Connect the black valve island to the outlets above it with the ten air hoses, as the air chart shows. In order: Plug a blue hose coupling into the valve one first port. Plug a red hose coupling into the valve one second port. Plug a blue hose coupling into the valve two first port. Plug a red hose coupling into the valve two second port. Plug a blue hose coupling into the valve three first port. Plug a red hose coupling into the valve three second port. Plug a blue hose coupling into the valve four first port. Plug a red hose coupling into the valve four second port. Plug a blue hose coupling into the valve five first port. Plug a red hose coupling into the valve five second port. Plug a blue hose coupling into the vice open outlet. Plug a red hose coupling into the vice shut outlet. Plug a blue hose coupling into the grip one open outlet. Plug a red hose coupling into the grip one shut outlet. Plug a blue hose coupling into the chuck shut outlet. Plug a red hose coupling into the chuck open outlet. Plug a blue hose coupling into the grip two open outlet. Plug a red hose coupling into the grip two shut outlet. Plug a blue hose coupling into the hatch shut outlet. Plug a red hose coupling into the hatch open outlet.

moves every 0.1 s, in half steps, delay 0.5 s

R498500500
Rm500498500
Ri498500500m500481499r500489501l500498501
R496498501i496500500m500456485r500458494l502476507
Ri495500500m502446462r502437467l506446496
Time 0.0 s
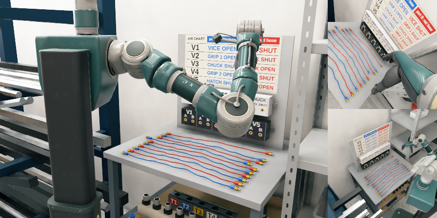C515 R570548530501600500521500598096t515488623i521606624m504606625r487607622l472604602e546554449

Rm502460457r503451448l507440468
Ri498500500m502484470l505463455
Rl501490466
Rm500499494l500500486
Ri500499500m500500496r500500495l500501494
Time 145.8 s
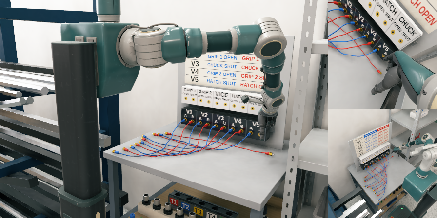C515 R606608567497600507528494596070t515487623i515601625m506543574r490540566l479539560e575505486

R519526521498518508500
R511518515499510504500
hold
hold
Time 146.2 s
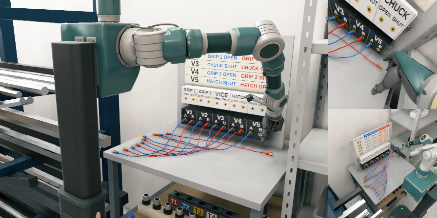C515 R611611567486599505550503586070t515487623i515601625m506543574r490540566l479539560e575507490

hold
hold
hold
hold
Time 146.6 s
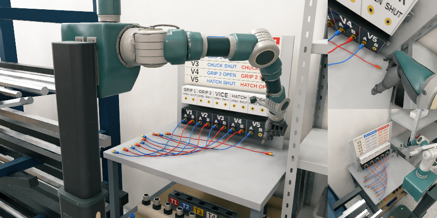C515 R614616570481598505559507580070t515487623i515601625m506543574r490540566l479539560e574513496

hold
hold
R496496501
hold
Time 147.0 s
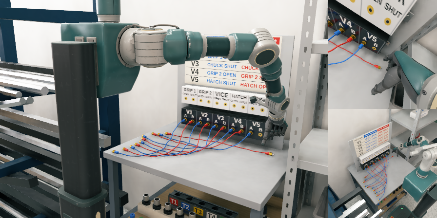C515 R614616570482598505559507580070t515487623i515601625m506543574r490540566l479539560e574513496

hold
hold
hold
hold
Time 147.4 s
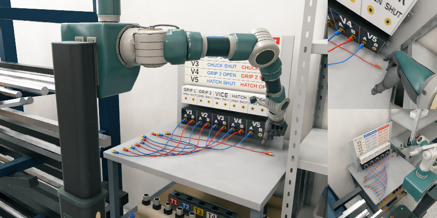C515 R614616570482598505559507580070t515487623i515601625m506543574r490540566l479539560e574513496

hold
hold
hold
hold
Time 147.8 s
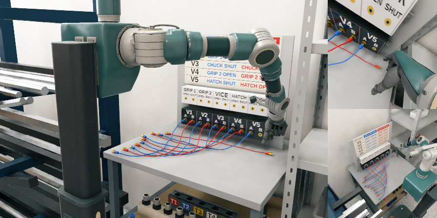C515 R614616570482598505559507580070t515487623i515601625m506543574r490540566l479539560e574513496

hold
hold
R494514499
R492530500
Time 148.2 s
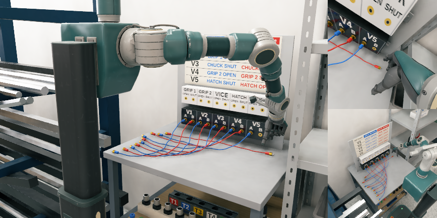C515 R614616570482598505559507580070t515487623i515601625m506543574r490540566l479539560e574513496

R491544502
R493548504
R493544502
R494536500500500498500
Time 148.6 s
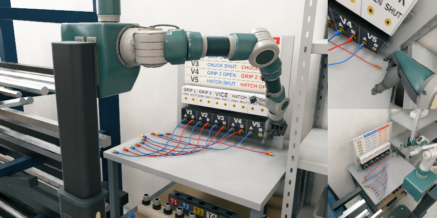C515 R614616570482598505559507580070t515487623i515601625m506543574r490540566l479539560e574513496

R494528499
R494522499
R496516499
R496512499
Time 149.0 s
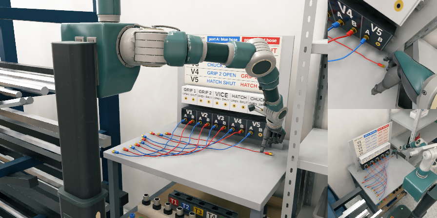C515 R613626570481598505559507580070t515487623i515601625m506543574r490540566l479539560e573521498

R491506494
R486500488i500505498
R482500481i500505498
R479500476i500505498
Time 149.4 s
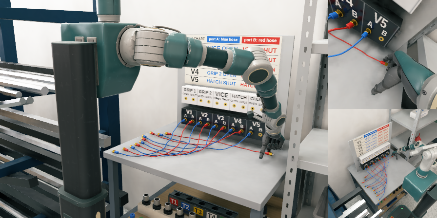C515 R613633570482598505559507580070t515487623i515601625m506543574r490540566l479539560e572528499

R477500469
R473498466i500504498
R473498468
R476498473
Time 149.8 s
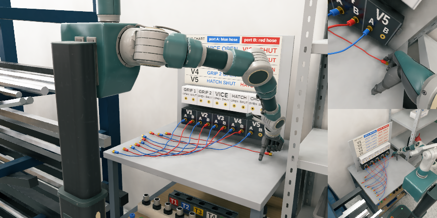C515 R612634568482598505559506580071t515487623i515603624m506543574r490540566l479539560e572528497

R486490484
R495478495
R500464502i500503499
R498460501i500502499
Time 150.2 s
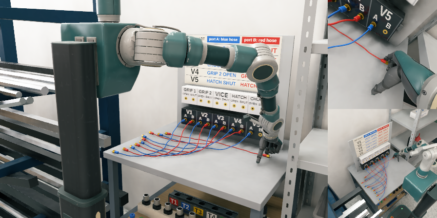C515 R607634563483598505559506580072t515487623i515605624m506543574r490540566l479539560e573524494

R498472501
hold
R498496500i500502499
hold
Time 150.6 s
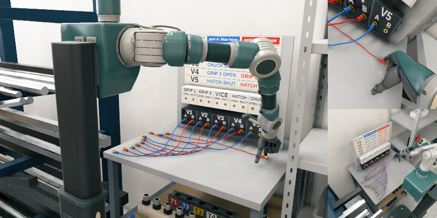C515 R606631560482598505559506580072t515487623i515604624m506543574r490540566l479539560e574520491

hold
hold
hold
hold
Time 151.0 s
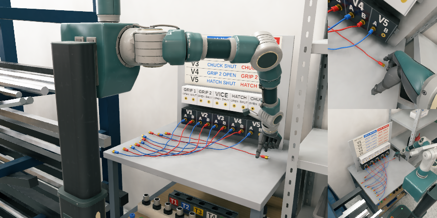C515 R606627560482598505559507580071t515487623i515602625m506543574r490540566l479539560e575515491

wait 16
R495494513509498490500t500510501i500495500
R493490527516494477500t500516501i500490500
R492486533514494470500t500515499i500491500e500510498
R492484533504496468500t500511494i500495498e499504512
R493486529493500469500t501512486i500493490e496496524
R493488527484504473500t501510485i501489483e494494533
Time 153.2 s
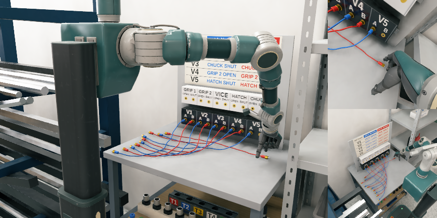C515 R606627560482598505559507580070t515487623i515601625m506543574r490540566l479539560e575515491

R494490523479508476500t501509489i501490484e491494543
R493492521477510478500t501511495i501491492
R493492519476512480500t501510498i501490498
R496492517476514481500t501511499i501489499
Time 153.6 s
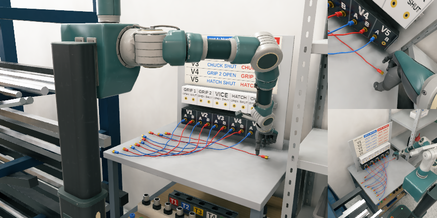C515 R606624567501599513556489582046t515505622i515590626m506543574r490540566l479539560e575515491

R497494518476514481500i501492500e480508553
R496496517475514483500i500495500e478516552
R496506516479514486500t500503500i500496500e480532546
R497512514483514487500t499495500i500497499e480538536
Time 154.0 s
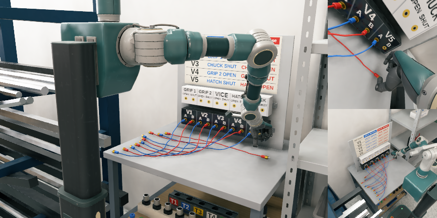C515 R606622571520598498558490581026t517519607i516576608m506543574r490540566l479539560e573513501

R497510505489508493500t500500499i501493498m500500498r500500498l500500498e488530522
R498500501497502497500t500502500i500499500m499500500r500501500l500500501
Rm500500501r500500501l500500501
Rt500502500i500499500m500500501r500500501l500500501
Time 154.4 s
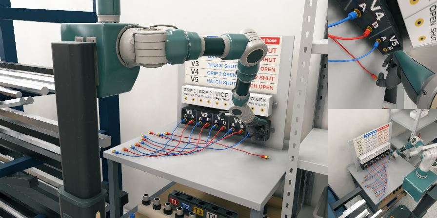C515 R606621574530593478566497575009t517530606i517565608m506543574r490540566l479539560e569514512

Ri500501500
hold
hold
hold
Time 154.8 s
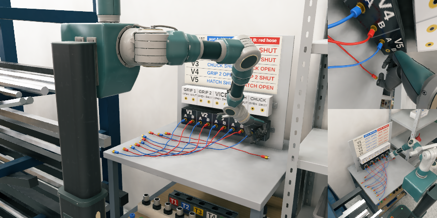C515 R606623576533589468571499571006t517530606i518559607m506543573r490540565l479539559e566519517

R501518488498494500500e503520488
R506538477498488500500e508542475
R511546474500488500500e508548467
R510540478500492500500e504548474
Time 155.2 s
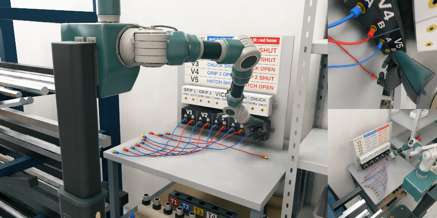C515 R606623576534589468570499571005t517532606i518561607m506543574r490540566l479539560e566519517

R504532484500496500500e500540484
R500526492e496532491
R499520496e495528495
R500514498e495524495
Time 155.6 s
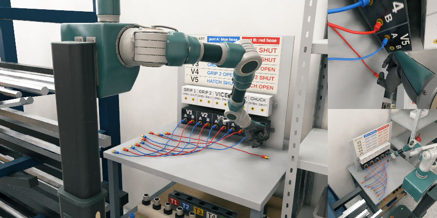C515 R607629573535588469566500575005t517532606i518562608m506543574r490540566l479539560e567523514

R499512498e497524497
R499508498e497518495
hold
hold
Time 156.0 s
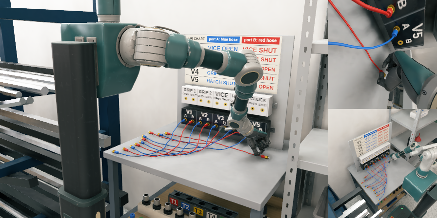C515 R609636570536588470564500577005t517532606i518562608m506543574r490540566l479539560e568530510

hold
R496502499t500504500i500496501
Re499512498
Rt500504500i500496501
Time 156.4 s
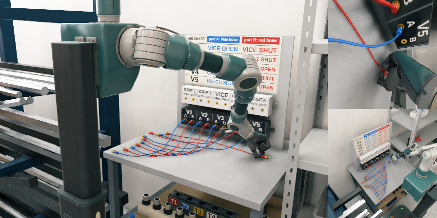C515 R609638570536588470564500576005t517532606i518561607m506543574r490540566l479539560e567535509

Ri500496500
Rt500502500i500496500
Ri500496500
Rt500502500i500496501
Ri500496501
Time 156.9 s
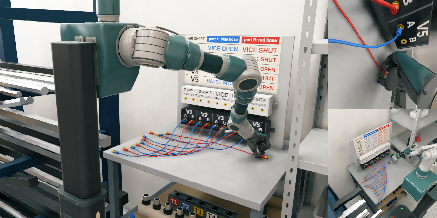C515 R609638570536588470564500576001t517535606i518558607m506543574r490540566l479539560e567535508

Rt500504500i500496500
Ri500496500
Rt500505499i501495499
Rt500502498i500498499
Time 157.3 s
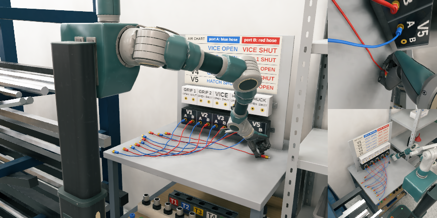C515 R609638570536588470564500576000t517537606i519555607m506543574r490540566l479539560e567536508

Rt501507496i501494496m500500498r500500498l500500498
Rt501511494i502490494m500500497r500500497l501500497
Rt501512493i502489494m500500497r500500497
Rm500500497r500500497l501501497
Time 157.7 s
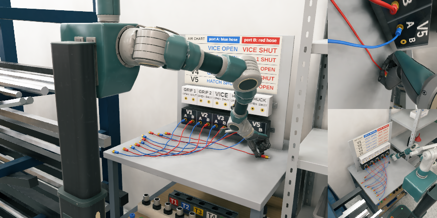C515 R609638571536588470564499576000t517539607i519553608m506543574r490540566l479539560e567535508

Rm500500497r500500497
Rm500500497r500500497l500500498
Rm500500497r500500497l500500498
R492498498498496501500t502517489i503484490m500500497l500500498
